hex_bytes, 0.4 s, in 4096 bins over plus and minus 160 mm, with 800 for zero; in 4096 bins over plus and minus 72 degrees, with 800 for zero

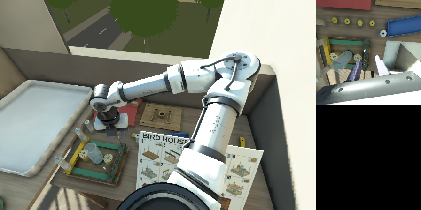R -166 529 316, 0 100 1, 99 0 11, 40. Base. Camera 718, 0 73 68, 100 0 0

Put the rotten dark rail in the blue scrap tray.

77A768B3C8087F696DA3C800800800
